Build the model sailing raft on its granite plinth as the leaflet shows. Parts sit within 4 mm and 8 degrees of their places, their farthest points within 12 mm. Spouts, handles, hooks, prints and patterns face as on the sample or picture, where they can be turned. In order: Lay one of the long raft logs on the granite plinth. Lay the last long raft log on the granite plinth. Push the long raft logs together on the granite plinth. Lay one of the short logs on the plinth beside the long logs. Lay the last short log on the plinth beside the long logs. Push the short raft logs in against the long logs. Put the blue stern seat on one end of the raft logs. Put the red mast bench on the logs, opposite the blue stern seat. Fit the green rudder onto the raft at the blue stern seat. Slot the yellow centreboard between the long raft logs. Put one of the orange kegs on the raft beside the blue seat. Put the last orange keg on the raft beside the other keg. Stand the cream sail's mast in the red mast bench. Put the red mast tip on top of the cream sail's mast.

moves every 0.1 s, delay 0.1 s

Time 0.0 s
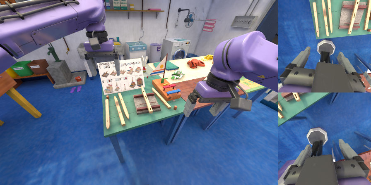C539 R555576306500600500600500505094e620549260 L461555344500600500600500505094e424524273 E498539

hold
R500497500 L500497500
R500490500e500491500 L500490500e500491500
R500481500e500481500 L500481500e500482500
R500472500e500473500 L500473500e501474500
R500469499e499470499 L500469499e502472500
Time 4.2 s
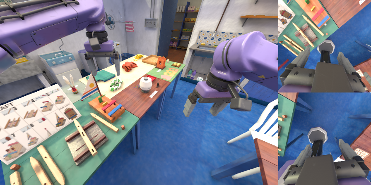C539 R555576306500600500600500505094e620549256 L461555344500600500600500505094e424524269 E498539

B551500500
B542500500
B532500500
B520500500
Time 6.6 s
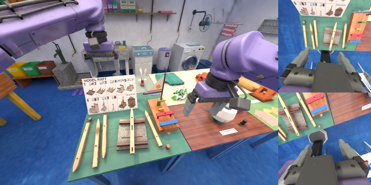C539 R555576306500600500600500505094e621548258 L461555344500600500600500505094e424524273 E498539

L502500500 B500500518
hold
R502500499 L503500500
hold
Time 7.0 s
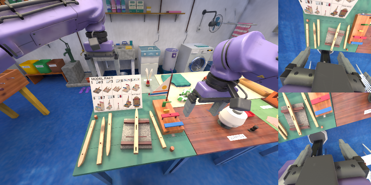C539 R555576306500600500600500505094e620548260 L461555344500600500600500505094e423524272 E498539

hold
hold
hold
L498507499
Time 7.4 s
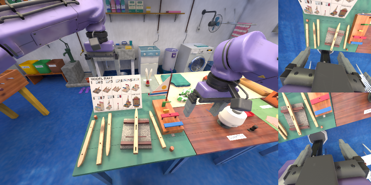C539 R555576306500600500600500505094e620549260 L461555344500600500600500505094e424524272 E498539

L496516498500499500500
L492536497500498500500
L488554496500497500500e469507496
L485570495500497500500e464512498
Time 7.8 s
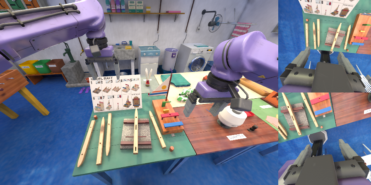C539 R555576306500600500600500505094e620549260 L460562343500600500600500506094e420524272 E498539

L484578494500497500500e463515500
L484581493500497500500e466518502
L484582493500497500460e470519504
L484582492500496500460e474521506
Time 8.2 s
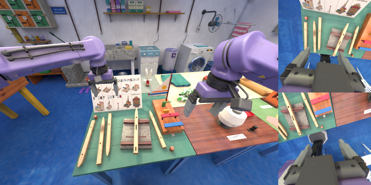C539 R555576306500600500600500505094e620549260 L455587341500600500600500510094e409528271 E498539

L484582493500496500460e478522509
L484582493e481523511
L484582493500497499500e484525513
L484582493500497499465e487526514
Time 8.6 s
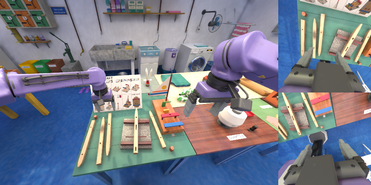C539 R555576306500600500600500505094e620549260 L450614339500600500599501514060e402535274 E498539

L485582493501496500500e490528516
L487579494501496500500e494528518
L489574495e498528519
L492560496500498500500e501524517
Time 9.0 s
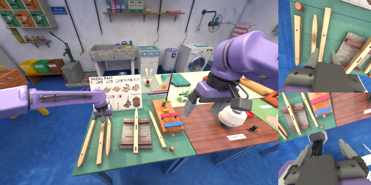C539 R555576306500600500600500505094e620549260 L445640337500600500598500518041e398544280 E498539

L496545498500498500500
L499526499
hold
hold
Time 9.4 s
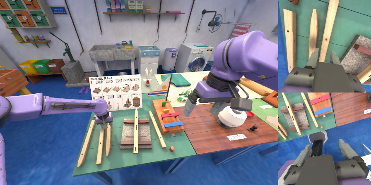C539 R555576306500600500600500505094e620548260 L444655336500600500598500520041e399551284 E498539

hold
hold
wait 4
L499506501
L498513501500501500500
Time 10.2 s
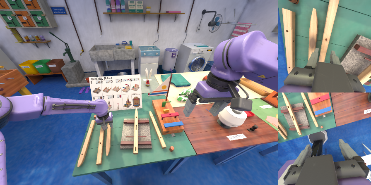C539 R555576306500600500600500505094e620549260 L444655336500600500598500520041e399551285 E498539

L498519501
L499522501
L500521500
L500519500
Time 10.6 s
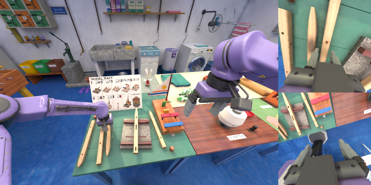C539 R555576306500600500600500505094e620548260 L443661337500600500598500519041e400553287 E498539

L500513500
hold
L500502500
hold
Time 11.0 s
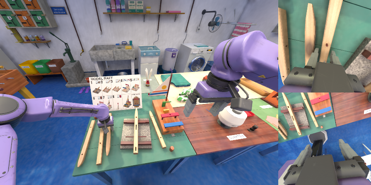C539 R555576306500600500600500505094e620548260 L443665337500600500598500519041e401556289 E498539

L500500499500500500460
hold
hold
hold
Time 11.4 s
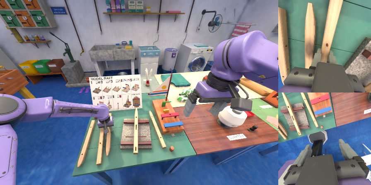C539 R555576306500600500600500505094e620549260 L443665336500600500598500519025e401556289 E498539

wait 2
L500490500e495497496
L500479500500501500500e493492492
L500466501501509500500e489488487
L502460500500519500500
L508458499500532500500
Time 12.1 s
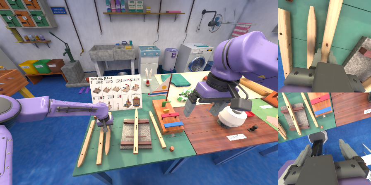C539 R555576306500600500600500505094e620549260 L443660336500600500599500517025e399554286 E498539

L517459499500542500500
L528464498500548500500e501496499
L537469497500550500500e507500505
L544473497500551500500e513502510
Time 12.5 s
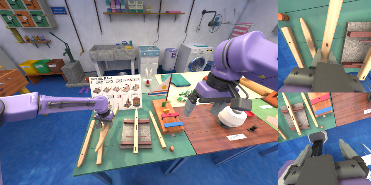C539 R555576306500600500600500505094e620549260 L448647336500600500597500476025e397550283 E498539

L549476497500552500500e518503513
L551478497500552500500e521504515
L552481496500552500500e524505517
L552484496500551500500e526508518
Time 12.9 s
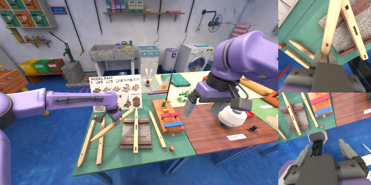C539 R555576306500600500600500505094e620548260 L463638336500600500567500426025e402551287 E498539

L552487496500551500500
L552490497500552500500
L552492497500552500500
L552495497500552500500e534516517
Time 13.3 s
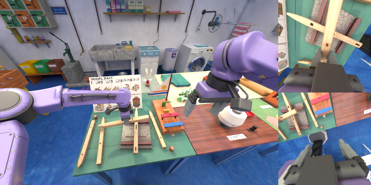C539 R555576306500600500600500505094e620549260 L480634334500600500515500401025e411554293 E498539

L552498497500551499500e534520517
L551501497500551499500e535521515
L549504497500551499500e536523514
L546508497500552499500e535526512
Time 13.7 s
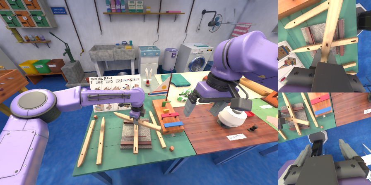C539 R555576306500600500600500505094e620549260 L496633334499600500458499409025e423559299 E498539

L542512498500552500500e534529510
L534520498500552500500
L525528499501551499500
L514535499500547499500
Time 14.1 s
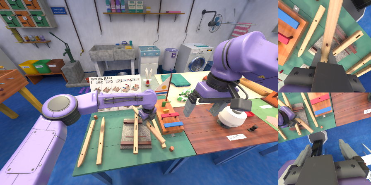C539 R555576306500600500600500505094e620549260 L511636333499600499415499448025e434568302 E498539

L506538500500541499500e503535503
L501536500500528500500
L500531500
L500521499501506500500
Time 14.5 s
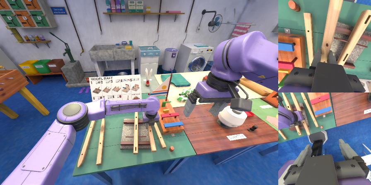C539 R555576306500600500600500505094e620549260 L514648333500600499400500494025e437579303 E498539

L500511499
hold
hold
hold
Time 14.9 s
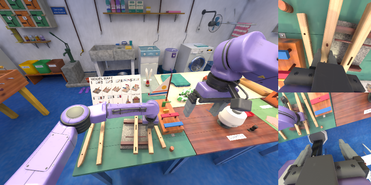C539 R555576306500600500600500505094e620549260 L514654333500600500400500499025e437582304 E498539

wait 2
L498501500
L496501500
L494502500
L492501501
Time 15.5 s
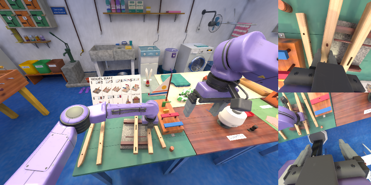C539 R555576306500600500600500505094e620549260 L514654333500600500400500499025e437582304 E498539

L491501501
L492500500
L494500499
hold
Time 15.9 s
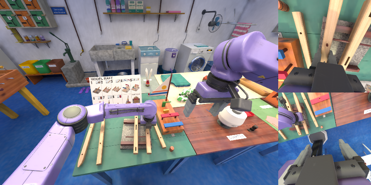C539 R555576306500600500600500505094e620549260 L511654333500600500400500499025e435582303 E498539

hold
hold
hold
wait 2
L499500500500500500510
